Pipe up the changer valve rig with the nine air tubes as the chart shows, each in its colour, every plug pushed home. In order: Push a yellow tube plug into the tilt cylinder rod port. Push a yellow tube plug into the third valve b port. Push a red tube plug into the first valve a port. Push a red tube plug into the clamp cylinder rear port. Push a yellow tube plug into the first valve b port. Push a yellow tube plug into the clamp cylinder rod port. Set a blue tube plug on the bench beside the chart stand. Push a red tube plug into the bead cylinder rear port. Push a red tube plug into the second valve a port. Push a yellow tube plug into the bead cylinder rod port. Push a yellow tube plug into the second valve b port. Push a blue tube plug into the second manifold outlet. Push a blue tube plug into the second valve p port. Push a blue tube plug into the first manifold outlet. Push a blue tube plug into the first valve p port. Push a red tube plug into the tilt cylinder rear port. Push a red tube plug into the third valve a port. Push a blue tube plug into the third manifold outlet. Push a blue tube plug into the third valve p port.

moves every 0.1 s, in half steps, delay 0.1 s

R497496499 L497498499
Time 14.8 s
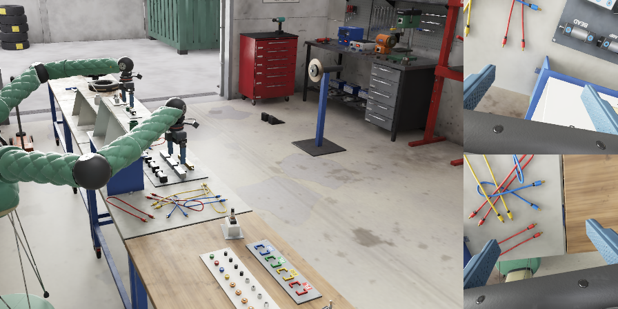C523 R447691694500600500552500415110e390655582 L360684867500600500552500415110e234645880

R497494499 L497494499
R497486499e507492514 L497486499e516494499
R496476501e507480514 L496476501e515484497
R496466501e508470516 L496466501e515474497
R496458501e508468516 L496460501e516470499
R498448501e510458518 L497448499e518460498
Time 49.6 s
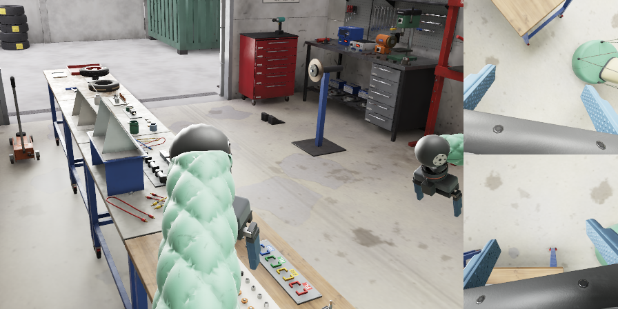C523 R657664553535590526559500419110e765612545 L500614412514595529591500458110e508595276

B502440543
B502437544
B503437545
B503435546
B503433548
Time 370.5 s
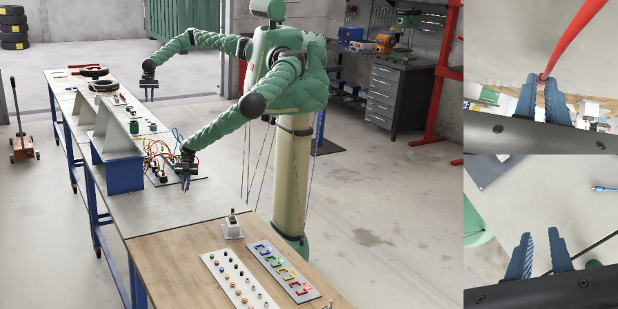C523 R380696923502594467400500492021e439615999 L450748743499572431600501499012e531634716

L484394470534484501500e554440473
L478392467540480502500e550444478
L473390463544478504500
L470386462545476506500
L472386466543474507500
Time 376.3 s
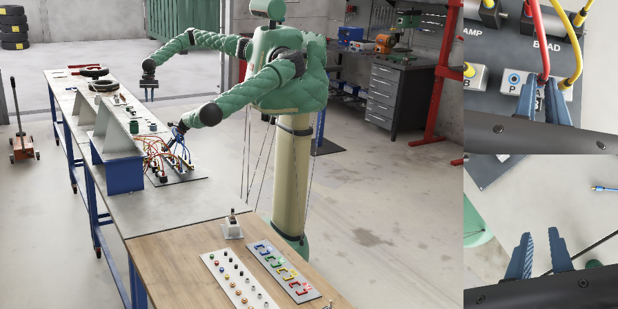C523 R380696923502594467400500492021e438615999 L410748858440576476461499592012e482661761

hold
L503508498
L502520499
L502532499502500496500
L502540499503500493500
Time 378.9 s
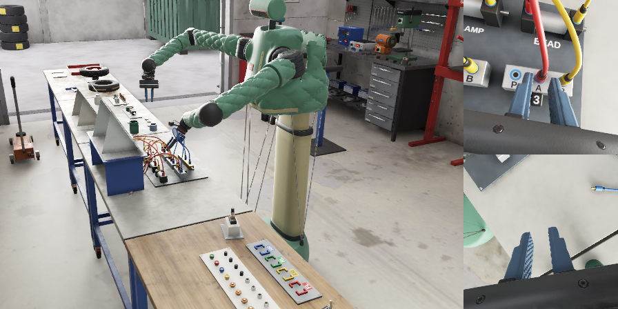C523 R380696923503594467400500492021e438615999 L412747859440577476462499592021e482660760

L541426514e494472494
L535436513e493480500
L522460507e494488502
hold
hold
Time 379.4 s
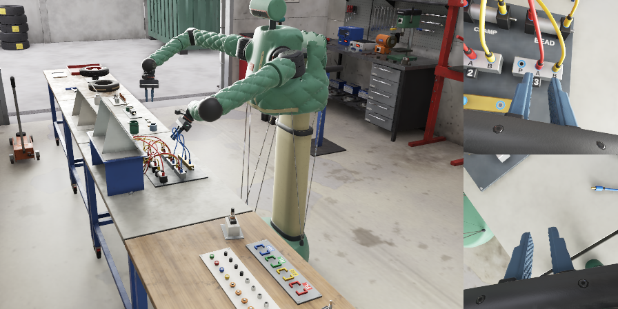C523 R380696923502594467400500492021e438615999 L420731863440577476462499593021e482654758

hold
L503498501
hold
hold
L503498501
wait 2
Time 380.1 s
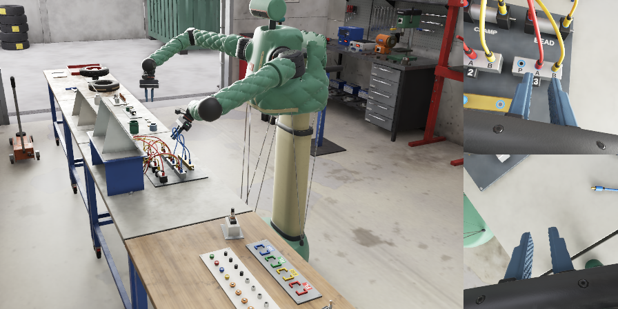C523 R380696923503594467400500492021e438615999 L420731863440577476462499592021e481654758

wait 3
Re493508493 L504496499e497506502
Le497510502
Re494518494 Le496512501
R502492499e494520494 L502494499e496510501
Re494526494 Le496514501
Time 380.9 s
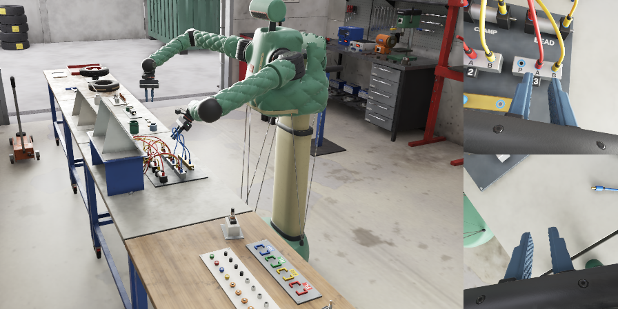C523 R380696923502594467400500492021e439617999 L420731863440576476462499592021e481655758

Re494526494 Le496516501
Re494530494 Le494518499
Re494532494 Le494518499
Re495536496 Le494520499
Re494536494 Le494522499
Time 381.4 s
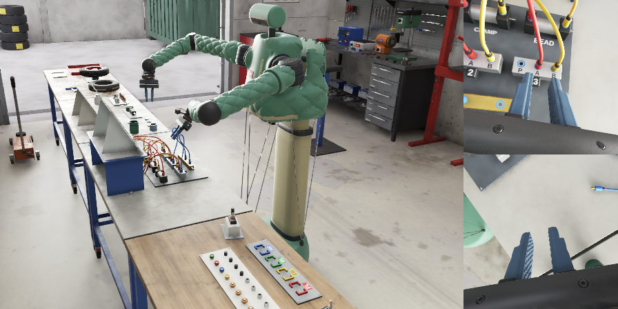C523 R380696923502594467400500492021e440624999 L420731863440577476462499592021e481659757

Re494538494 Le494524499
Re494538494 Le494522499
Re494538494 Le494524499
Re494538494 Le496524501
Re493538493 Le496522501
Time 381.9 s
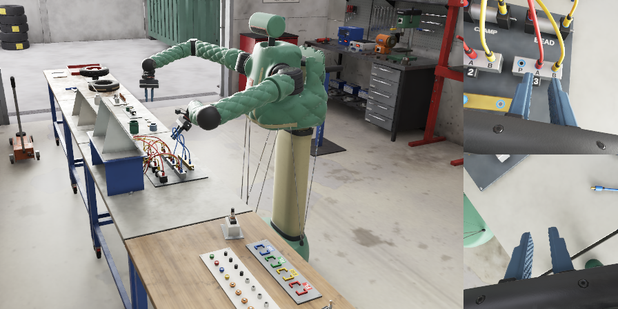C523 R380696923502594467400500492021e441634999 L421731863440577476462499592021e480664756

Re493536493 Le496522501
Re493536493 Le496522501
Re493532493 Le497522502
Re493530493 Le497520502
R503498498e492528491 L502498499e497518502
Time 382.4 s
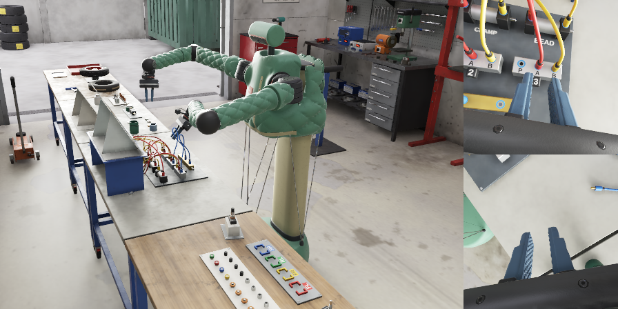C523 R380696923502594467400500492021e441644999 L420731863440577476462499592021e479670755

Re492528491 Le498518501
Re492522491 Le499518503
Re493518493 Le498514504
R504500499 L504500499
Re493512493 Le498512504
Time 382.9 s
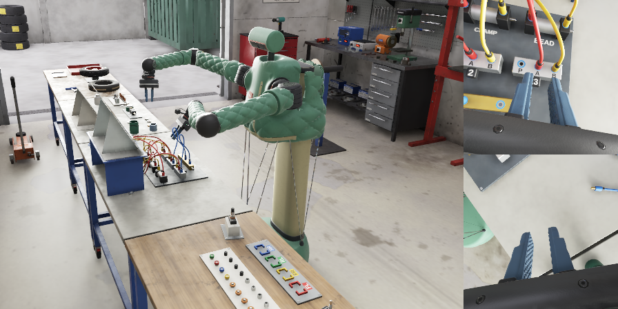C523 R380696923503594467400500492021e441649999 L420731863440577476462499592021e479672754

hold
hold
hold
hold
hold
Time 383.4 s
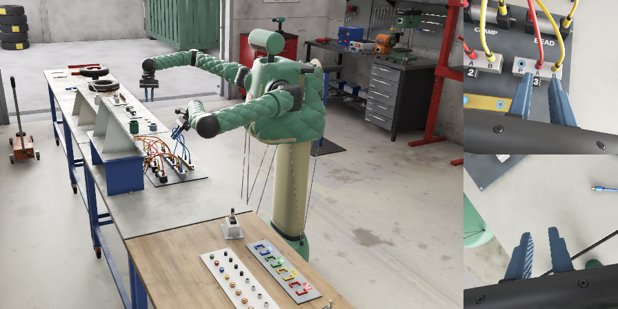C523 R380696923502594467400500492021e441651999 L420731863440577476462499592021e479673754

R486500493506512501505 L508466502
R466502485513526501500 L515430504e495464503
R450502476521536498500 L519396507e496446501
R441504473525544498500 L522382504e496440501
R437502470527548497500 L527378494500502500500e509436489
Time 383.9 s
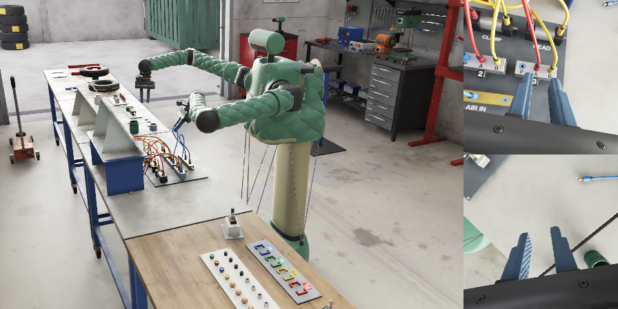C523 R370697919497598479401501515026e432646999 L423713864440577476462499593021e479663754

R437506470525550495500 L530388477502508499500e529444471
R437502470524548493500 L532408447502514496500e561454437
R441500470525548490500 L536430418503520493500e594470410
R441506470524548486500 L541444396502526492500e624486390
R447508471522548485500 L541452388502530492500e641492391
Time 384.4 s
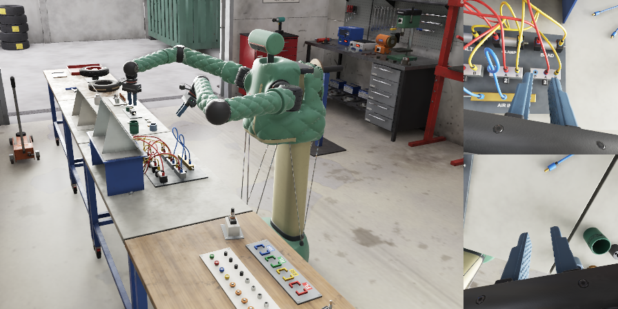C523 R355699913501600500415500553026e419639999 L431693852441579484473499596021e491652741

R452518475519548485500 L539462387502530492500
R455526480518548483500 L541472386501530490500
R461532481517548482500 L542486383501530490500
R464534479515548480500e457512404 L542496380499532488500e663524431
R464536476514548478500 L544502376499532488500e664524443
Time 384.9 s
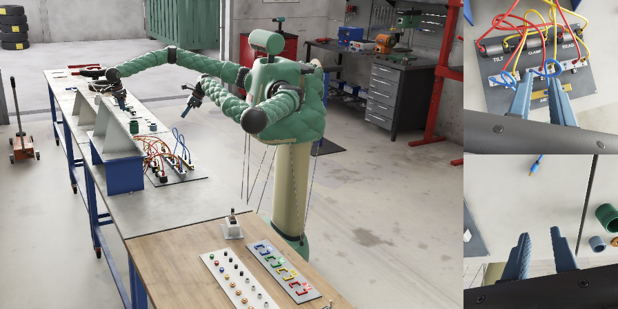C523 R341706906522597513448500586026e406638999 L442686819446584502503499600021e539653713

R465534473512548478500 L546504375498532489500e655520458
R463536474510548476500 L546504375498532489500e646522469
R465536473508548476500 L546504378498532489500e632518481
R463538474505550475500 L544502376498532489500
R463542474502550474500 L544502376496532491500
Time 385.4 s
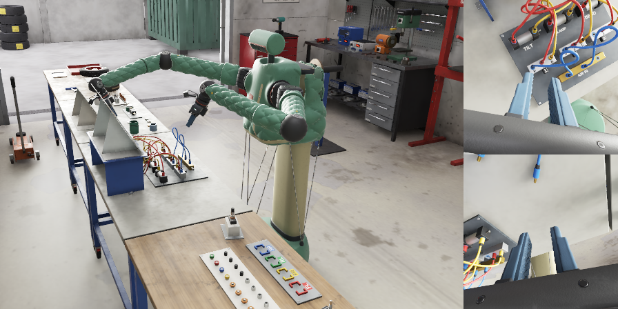C523 R332715899545589507485500599026e400643984 L452687790456589514528499596021e571657706

R464550471499548474500 L544504379494532492500
R464562471497548473500 L543508382494532492500
R464570471494548477500e484584415 L538516392494528492500
R465580473493548476500e489594409 L536520399494526492500
R465582473492546477500e495602402 L535524404493526493500
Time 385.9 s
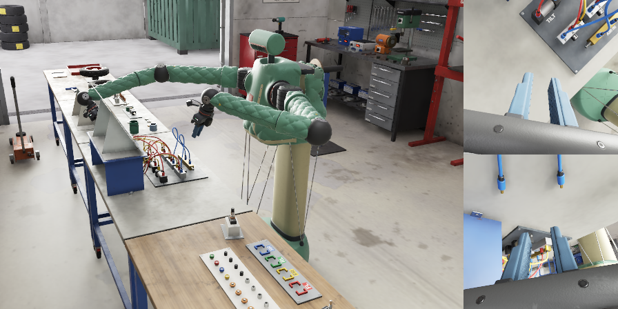C523 R321732891563574479532500595026e395664964 L463691757468592521555499584021e599661706

R465584473490546478500e501610398 L534526407494524494500
R470566477489540483500e505600407 L530522422494520494500
R481552482491532487500e510592414 L525518440495516496500
R491530494494520492500 L513508469498510497500
hold
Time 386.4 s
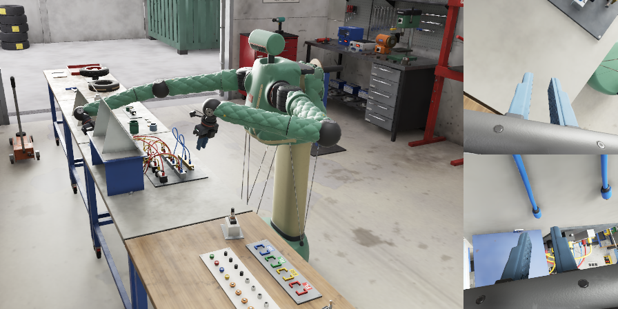C523 R314748885563562454559499581026e396681953 L469697739475594523568500574021e607662707

R505496504
L502496503
hold
hold
hold
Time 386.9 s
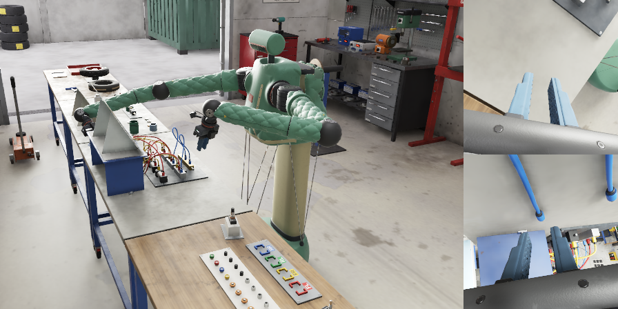C523 R314749885563562453560499580026e396684952 L470697738476594523568499573021e607662707

L498496504
hold
hold
hold
R519504492498500501496
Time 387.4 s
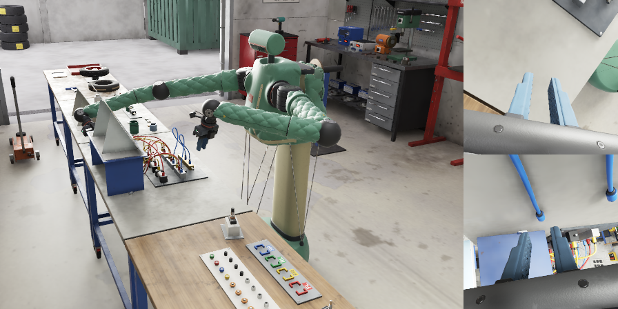C523 R314749885563562453560499580026e396684952 L469697738476594523568499573021e607662707

R533512480
R545520474499500503500
R546524472
R538526477
R526528485
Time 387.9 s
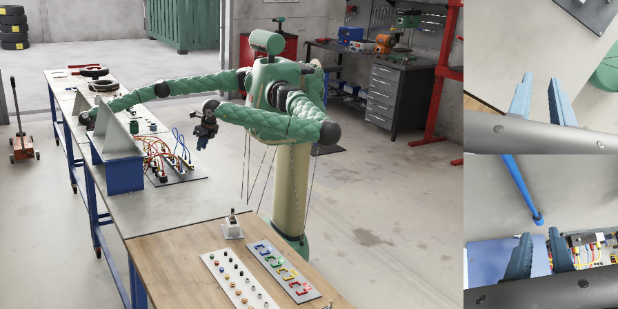C523 R323755878562563453560500580022e397684962 L469697738476594523568500573021e607662707

R514526493
R509524496
R506514501
hold
hold
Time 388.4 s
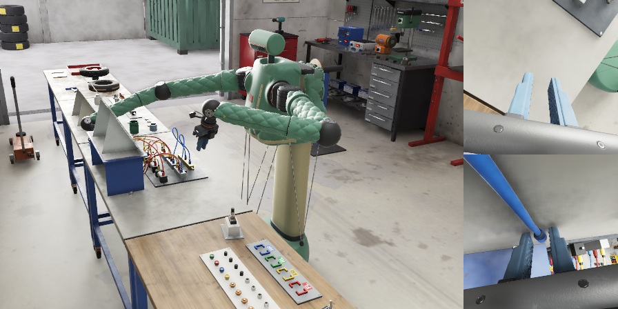C523 R324760877562563453560500580022e397687962 L469697738476594523568499573021e607662707

R504496502500500500478
hold
hold
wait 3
R502494503 L501494504
R502486503e499504467 L502486503e484486498
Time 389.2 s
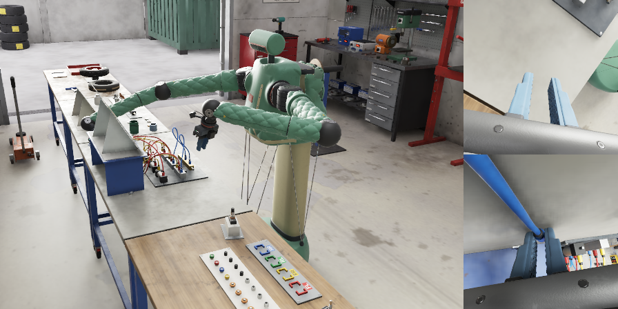C523 R325760877562563453560500580012e397687962 L469697738476594523568499573021e607662707

R502474503e501492466 L502474503e486474497
R502460503e501478466 L502458503e484462498
R502450503e499470467 L502452503e483460497
R501442502e500466471 L501440502e481458496
R501450502e500472468 L499452503e481464496
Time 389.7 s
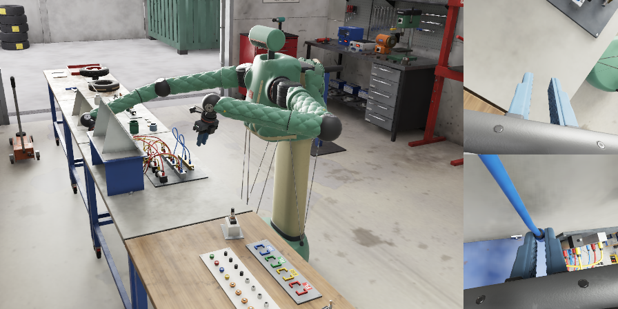C523 R325753877562563453560500580012e397681963 L469690738476594523568500573021e607655707

R502460503e499476467 L501460504e481466496
R504464502e501478466 L501462504e483468497
R502458503e499472467 L501456502e483462497
R502456503e499472467 L501454502e483460497
R502460503e499476467 L502460503e483466497
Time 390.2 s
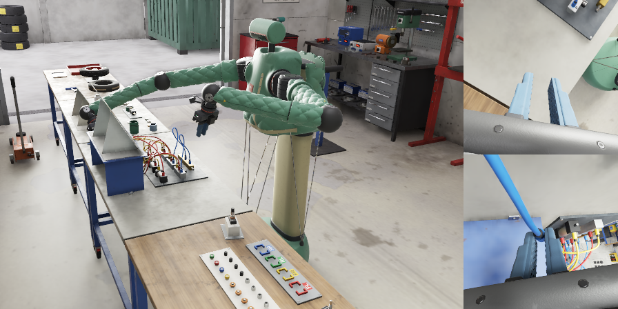C523 R325742877562562453560500580012e397670963 L469679738476594523568499573021e607645707

R502466503e500482464 L502466503e483472497
R502468503e500484464 L502466503e483472497
R502468503e500482464 L499466503e483470497
R504468502e500482464 L501468504e482470498
R502462503e500478464 L502462503e482468498
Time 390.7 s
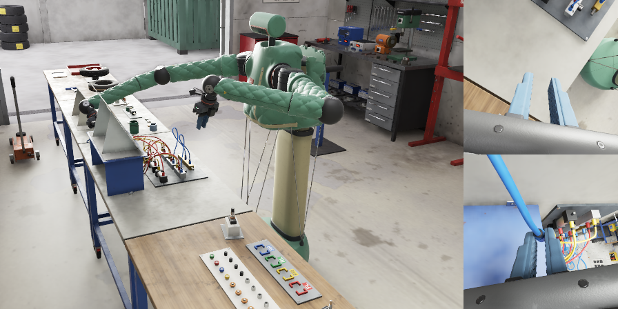C523 R324733877562562453560500580012e397662963 L469670738476594523568499573021e607636707

R502460503e500478464 L502458503e483466497
R502460503e500478464 L502460503e482466498
R504464502e500480464 L502464503e481470496
R502466503e500480461 L499464503e481470496
R502460503e499476462 L499458503e481464496
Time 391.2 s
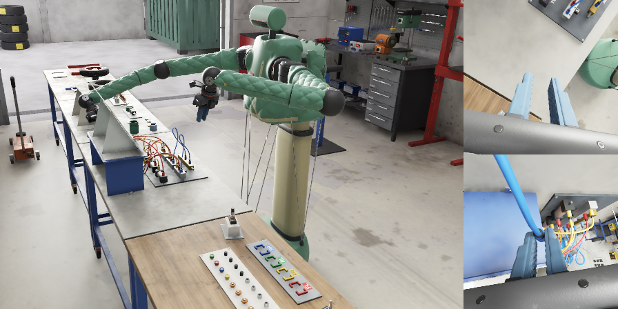C523 R325725877562563453560500580012e397653964 L469662738476594523568499573021e607627707

R502462503e500478461 L502460503e482462495
R502464503e500478461 L502464503e483464497
R502470503e500480457 L502472503e483468497
R502482503e501492458 L502482503e482480498
hold
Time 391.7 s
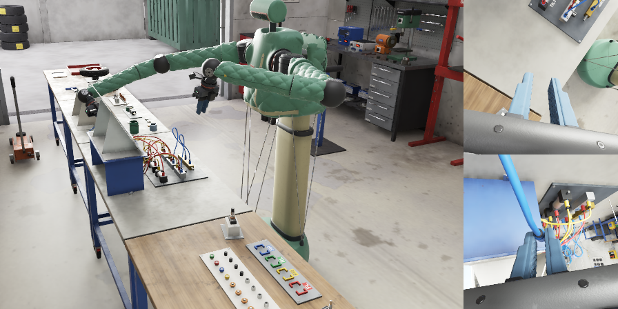C523 R324716877562562453560500580012e397644963 L469653738476594523568499573021e607618707

hold
L499496503
hold
hold
R521498517504494507500
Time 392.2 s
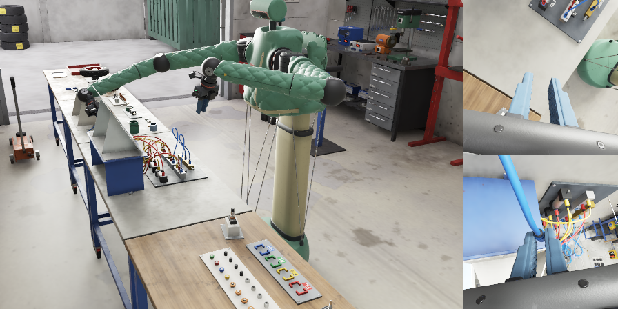C523 R324716877562562453560500580012e397643963 L469653738476594523568499573021e607617707

R547500534511484517500
R570502554516474528500
R586504563518468534500e511448584
R593506570520464540500e513442588
R593506570518462541500e519446581
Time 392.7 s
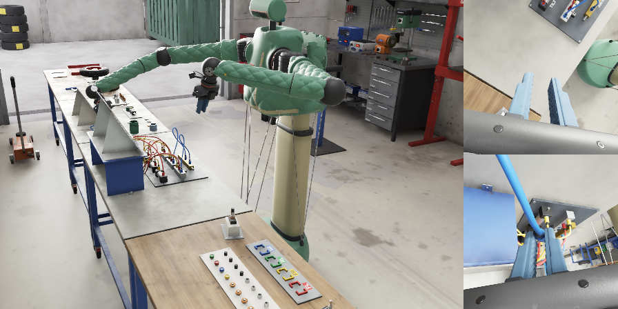C523 R337717886556577469547501588012e399634982 L469652738476594523568499573021e608617707

R594508565515462540500e521456575
R597502558513462542500 Le481500496
R605510545510462544500
R612508526507462543500
R615506507504462541500e516482535
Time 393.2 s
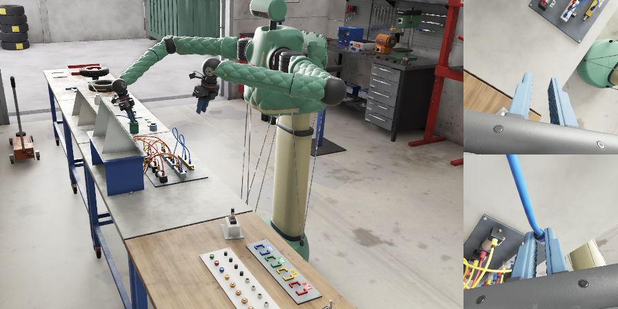C523 R362720900529596495515501599012e407621999 L469653738476594523568499573021e607617707

R619508495500462539500e511486524
R623510489497462538500e508496516
R626510487495462539500e506502513
R627508484491462540500
R620508482490464538500
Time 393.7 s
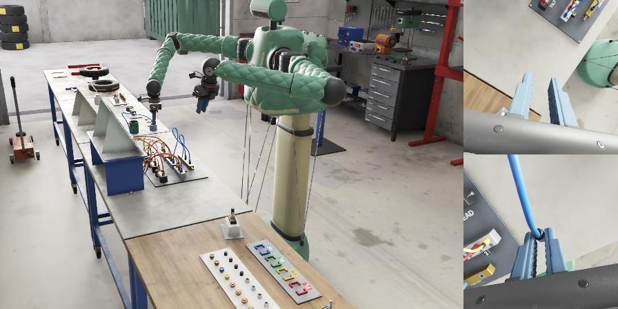C523 R393722899493600499481500598012e412618999 L469652738476594523568499573021e607617707

R617512474487466535500
R607516462486470533500e483538471
R598524449485476532500e472550444
R586530438485482527500e466560421
R580536429485484524500e465572405
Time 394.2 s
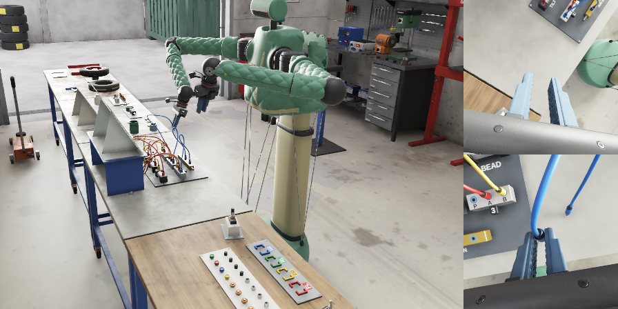C523 R421726890465592482454500589012e410626999 L469652738476594523568500573021e607617707

R573534426485486524500e468574399
R565536420486488522500e473580392
R550538409486488519500e478576385
R522538411488490515500e484558397
R500538413491492508500e489542411
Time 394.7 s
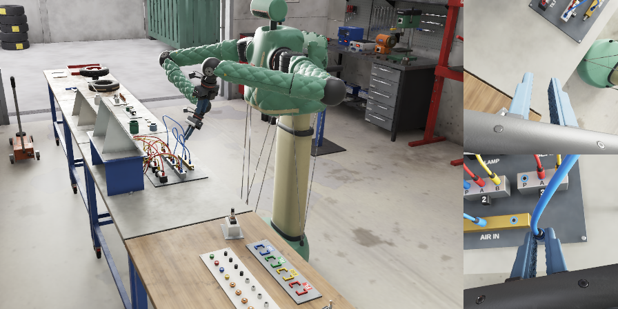C523 R438736869451581467444500583012e402646986 L469653738476594523568499573021e607617707

R481534433493496504500e492524438
R473526456
R479512480
hold
R499498503
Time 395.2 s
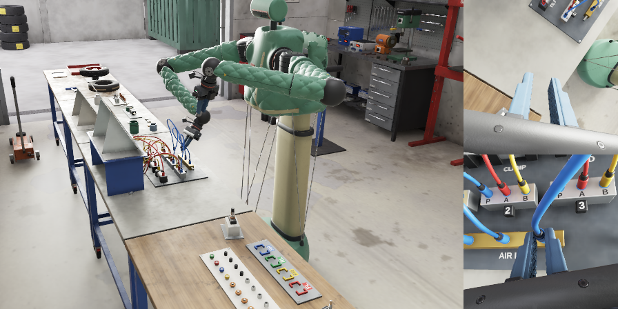C523 R435744854449577462441501581012e401652973 L469653738476594523568499573021e607617707

hold
hold
hold
hold
R498498504
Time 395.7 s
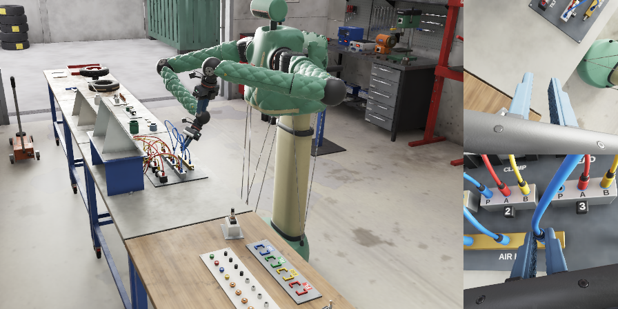C523 R435744854449577461441501581012e401652972 L469652738476594523568499573021e607617707

hold
hold
hold
R501506502499500503500
R501514502499502503500
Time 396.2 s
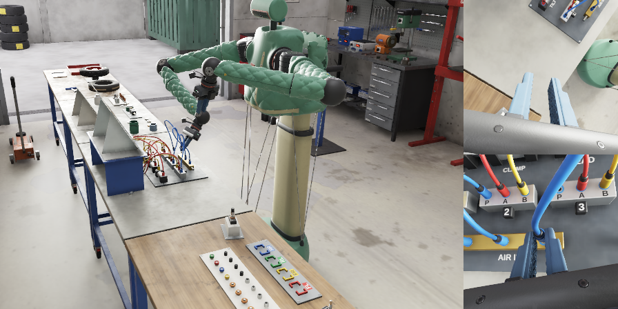C523 R434745854449577461441501581012e401652973 L469652738476594523568499573021e607617707

R501514502
R501510502
R502510503
R502514503e499504488
Re499502488
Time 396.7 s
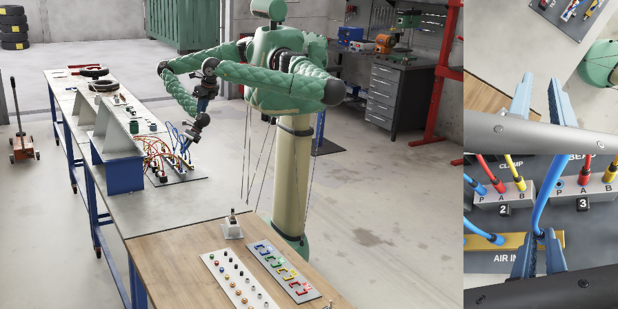C523 R435749854448576462442501581012e402655972 L469653738476594523568499573021e607617707

hold
hold
R499512503
R499522503502500499500
R498536501503500498500
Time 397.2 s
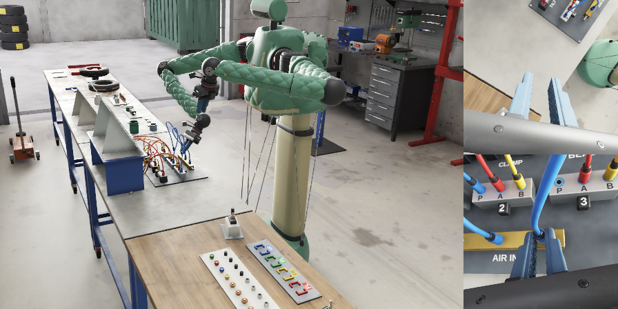C523 R435750854447576462442501582012e402657971 L469652738476594523568499573021e606617707

R498544501504500495500e502516484
R497544502
R498532501
R499518503504500495500
R499502503502500496500
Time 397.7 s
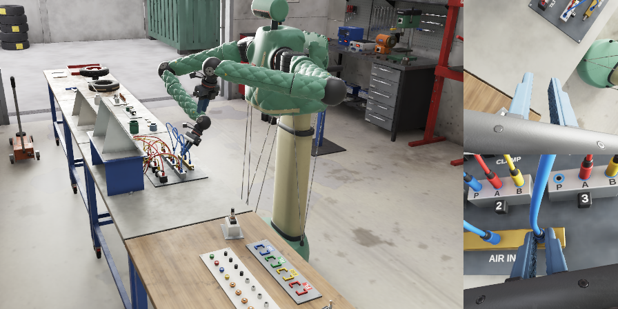C523 R435752854446575462442500582012e402658971 L470652738476594523568500573021e606617707

R499496503
R499494503e497490495
R499492503500500500500e497490492
Re497492492
hold
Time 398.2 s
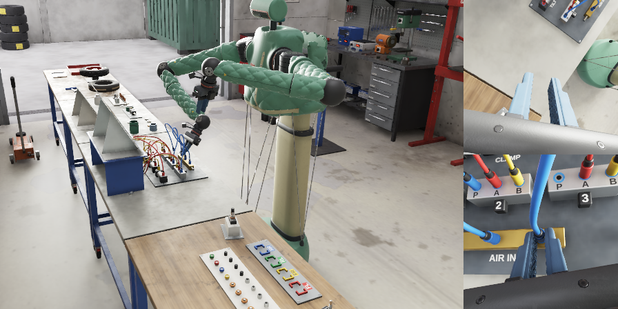C523 R434752854448577462442501582012e402657971 L469652738476594523568499573021e607617707

hold
R501492502499500503510
R501492502499500503509
hold
R501498504498500501500
R501500504
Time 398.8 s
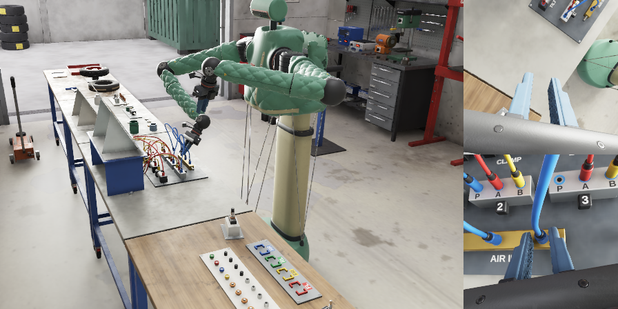C523 R434751854447576462442500582021e402656971 L469652738476594523568499573021e607617707

R503496505
R507490507
R513476513
R522458519e496482508
R531436525502498499500e493470512
